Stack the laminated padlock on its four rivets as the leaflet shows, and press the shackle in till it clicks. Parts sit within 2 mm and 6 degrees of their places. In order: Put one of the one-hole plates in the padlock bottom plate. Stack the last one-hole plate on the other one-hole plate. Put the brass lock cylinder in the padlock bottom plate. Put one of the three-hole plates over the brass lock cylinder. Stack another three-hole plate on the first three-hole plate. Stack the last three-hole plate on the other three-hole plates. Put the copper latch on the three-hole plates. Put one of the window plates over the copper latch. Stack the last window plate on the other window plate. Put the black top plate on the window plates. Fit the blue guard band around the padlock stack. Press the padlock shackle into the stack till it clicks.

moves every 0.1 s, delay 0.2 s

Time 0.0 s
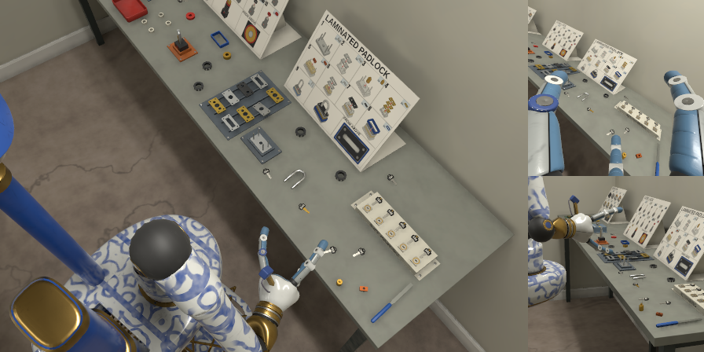C561 R512754341540511591589518458142t500418647i571541647m429541647e452681313

hold
B503503500
B510512500
B520524500
B529534500
B534540500
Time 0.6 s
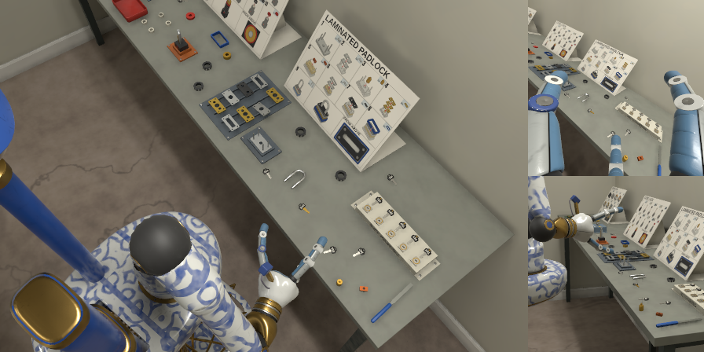C561 R512754345540511591589519458142t500418647i571541647m429541647e452681316

B536543500
B535541500
B530535500
B522527500
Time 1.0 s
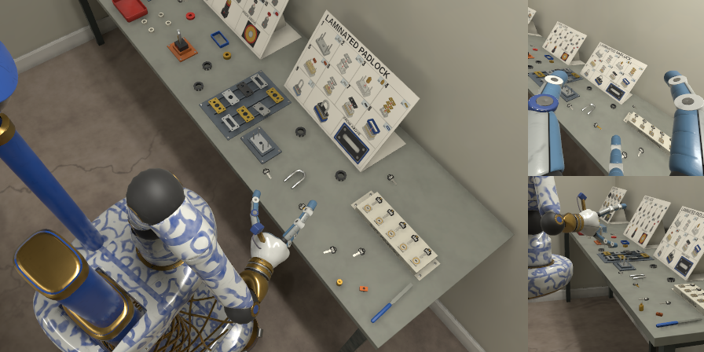C561 R507754367540511591589518458142t500418647i571541647m429541647e447681337

B513515500
hold
hold
hold
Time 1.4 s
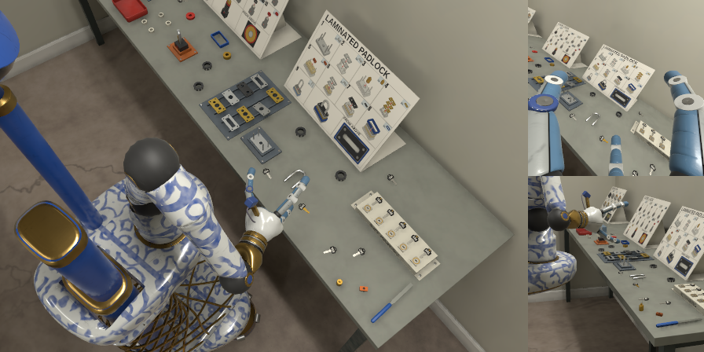C561 R504754380541511591589518458142t500418647i571541647m429541647e444681352

hold
hold
hold
hold
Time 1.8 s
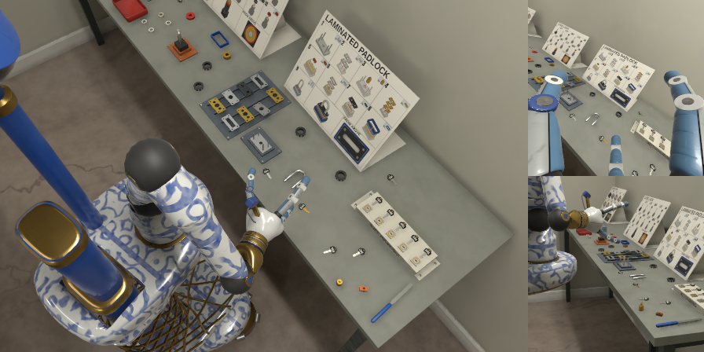C561 R505754380540511591589518458142t500418647i571541647m429541647e444681352

hold
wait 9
R500501503500498501500t500505500i495497500m505497500
R499504507499496504500t500511500i491495500m509495500
R498510518497490509500t500511500i490494500m510494500
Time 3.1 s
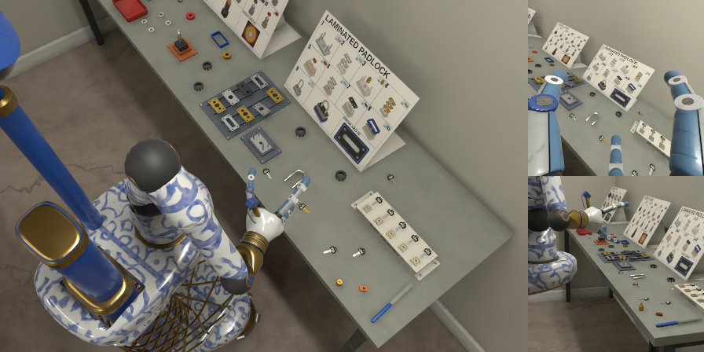C561 R505754380540511591589519458142t500418647i571541647m429541647e444681352

R495516529495483514500t500509499i491495499m509495499
R492522538492477519500t500507500i491495500m509495500
R490526542488475522500t500505500i490494500m510494500
R488528542484474521500t500506500i490494500m510494500
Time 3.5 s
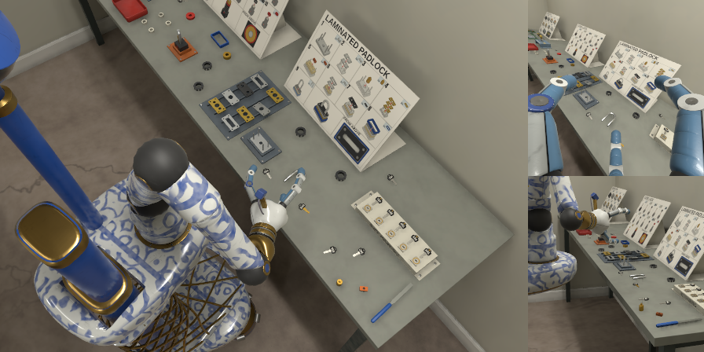C561 R502760389520521596591531474118t500432647i558533647m442533647e448682353

R487527539481475519500t500507500i490494500m510494500
R487527536479477516500t500508500i490494500m510494500
R488527535477479513500t500508500i490494499m510494499
R490526533476481509500t500508500i490494494m510494494
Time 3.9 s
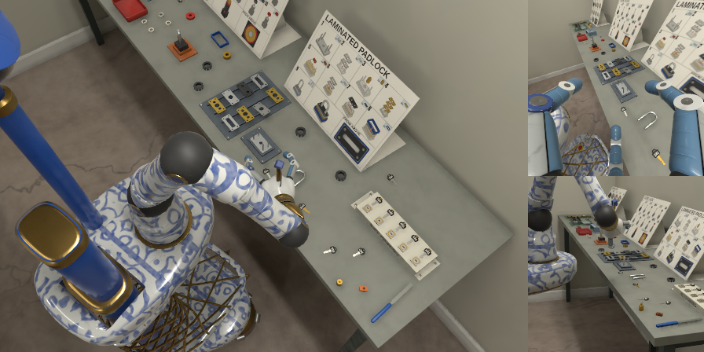C561 R496772407475543587583555497095t500440647i546526647m454526647e458684358

R491525532475482506500t500508500i489494490m510494490
R493524532475483502500t500509500i489494488m511494488
R495523534476485498500t500511495i496498494m504498494
R496521536477486495500t500512491i497498496m504498496
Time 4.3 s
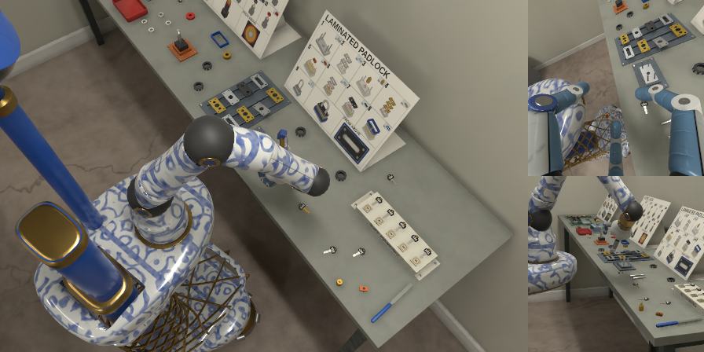C561 R490784420447564556576565498066t500451647i532518639m468518639e468687369

R496519538478487492500t500511488i499499498
R496518543481488488500t500510494i496498497m504498497e502506539
R495516547483490486500t500512499i487493492m513492492
R493514551486491484500t500498502i500501500m499500500
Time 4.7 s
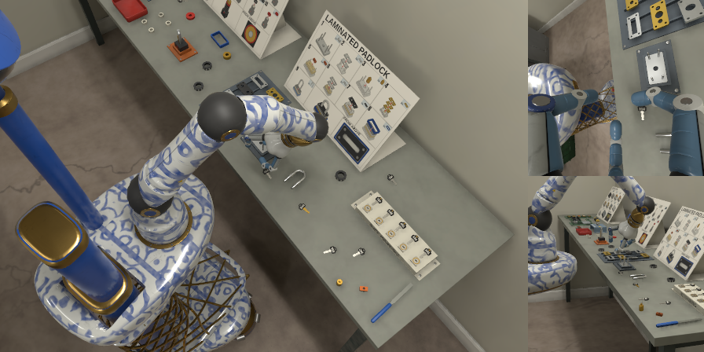C561 R489794435445581520582557494049t500466636i527515633m473516633e473690386

R490512555489491482500t500498497i504502502m496502502
R485510559493491481500
R481508562496492481500
R474505566500493481500
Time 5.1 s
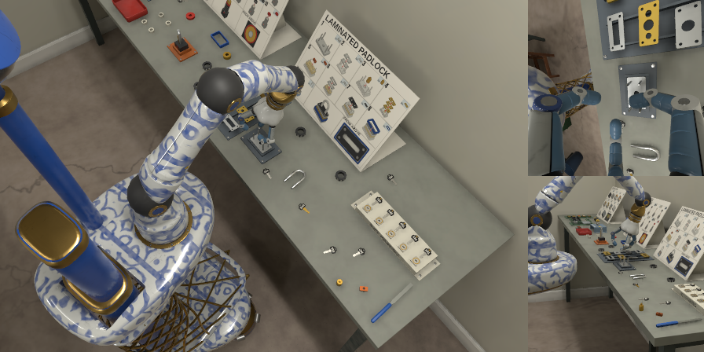C561 R485800458465594497594535497044t500468635i525515632m475514632e470694404

R467503567503493482500t500500499
R465501559505494484500
R468500548506496488500
R479499530505497493500
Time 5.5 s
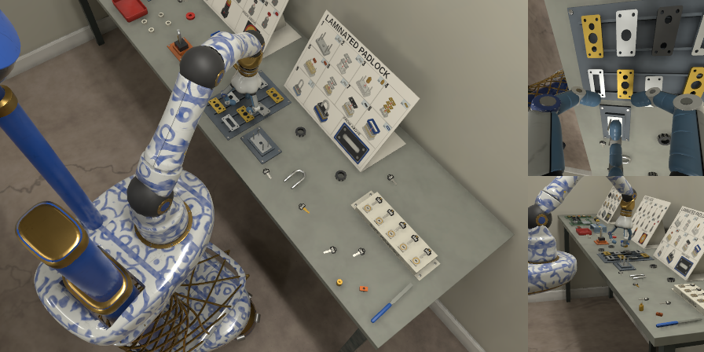C561 R473802486490599495599510507046t500469633i527515633m473515633e459697423

R489499515503498496500
hold
R499500501
hold
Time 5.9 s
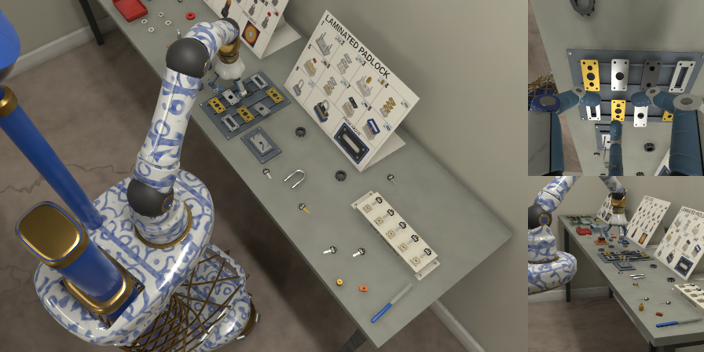C561 R465802497500600500599500511046t500469632i527515633m473515633e451698430

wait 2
R501502503500501500500e505504501
R501505507500502500500e506507505
R501513507e504509508
R500520504
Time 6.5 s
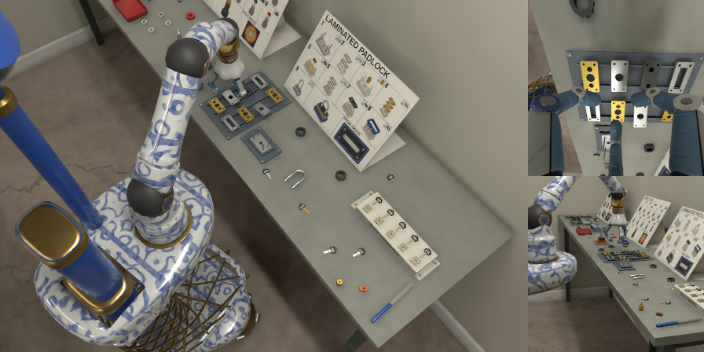C561 R465802498500600500599500511046t500469632i527515633m473515633e451699430

R500524501
R500524500
R500522500
R500519500
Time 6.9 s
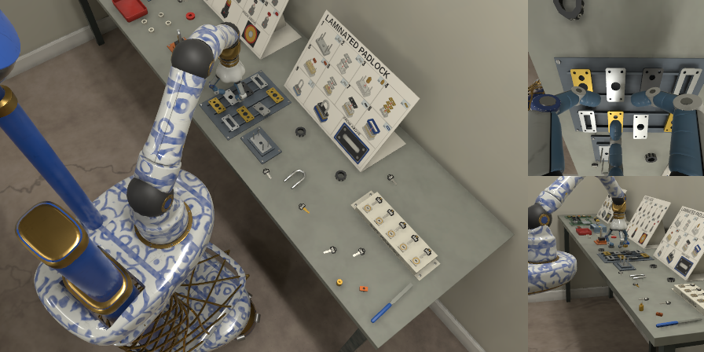C561 R466810500500600500600500509046t500469632i527515633m473515633e453703434

R500513499
R500507499
hold
R500500500
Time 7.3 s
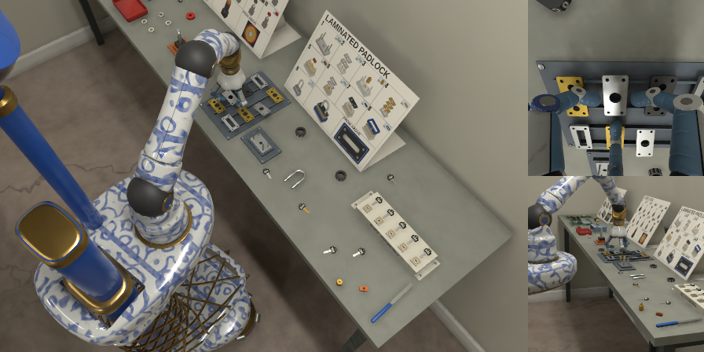C561 R466818500500600500600500510046t500469632i527515633m473515633e454707437

Rt500502500i497499500m503499500
Rt500507500i496498500m505498500
Rt500510500i496498500
Rt500506500i496497500m504497500
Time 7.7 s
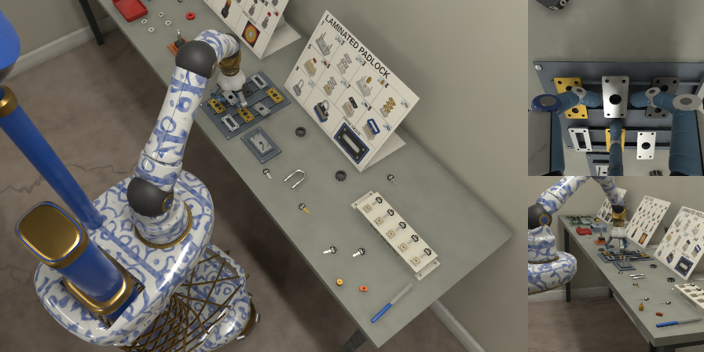C561 R466819500500600500600500510044t500470632i526515633m475515633e454707437

Rt500498500i498499500m504497500
Rt500499499i498498499m501499499
Rt500502498i496497498m503499498
hold
